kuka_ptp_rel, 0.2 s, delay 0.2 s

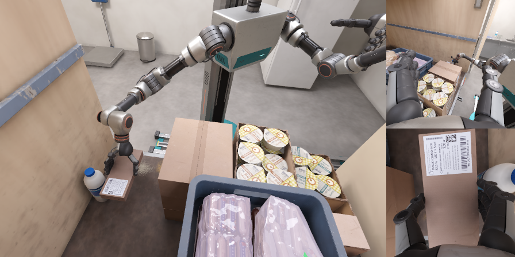R joints -35 39 66 80 -126 72 -103, 230 -833 723, 34 -30 -89, -66 -75 0, 99, tips 0 -58 146, 23 58 147, 0 58 147, -23 58 147. L joints 71 -1 -19 72 -74 85 -131, 534 -72 1288, -30 -95 -7, -96 30 1, 126, tips 0 76 145, 23 -74 147, 0 -74 147, -23 -74 147. Torso joints 612. Base. Camera 785 -865 1502, -56 41 -72, 56 83 4

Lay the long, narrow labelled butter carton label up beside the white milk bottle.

R: PTP_REL {A1 4.12, A2 -0.36, A3 -3.11, A4 -7.98, A5 -0.39, A6 -5.36, A7 -4.89}
R: GRIP(84.1)
L: PTP_REL {A1 -0.03, A2 0.03, A3 0.02, A4 0.06, A5 0.01, A6 0.01, A7 0.01}
